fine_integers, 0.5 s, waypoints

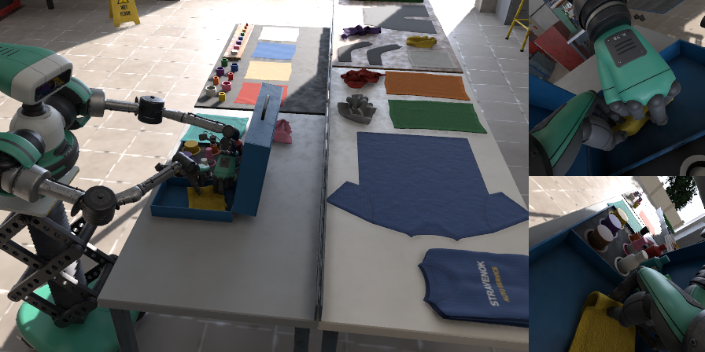R 527 148 849, 16 3 -99, 0 100 3, 5, tips 15 30 125, 26 48 125, 8 51 127, -10 43 56, -22 42 51. L 599 146 850, -11 -2 -99, -1 100 -2, 5, tips 16 -31 126, 26 -50 126, 3 -51 125, -10 -43 56, -22 -42 51. Base. Camera 954 -1339 2002, -10 81 -58, 99 12 0
52749,14775,84902,9,29770,385,454,1460,3000,12536,2641,4817,12504,823,5091,12735,-1008,4339,5560,-2194,4162,5069,59907,14623,85006,66,-30275,318,485,1561,-3060,12552,2579,-5012,12563,348,-5078,12505,-1002,-4323,5575,-2168,-4173,5072,0,0,0

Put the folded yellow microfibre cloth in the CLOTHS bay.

52688,16223,83921,11,29760,401,0,1768,6193,11314,1956,3583,11942,403,3443,11792,-1020,4366,5539,-2161,4160,5070,59898,16084,84153,46,-30272,306,0,1849,-6245,11359,1920,-3503,11916,497,-3966,11876,-1034,-4266,5573,-2096,-4094,5142,0,3,-3
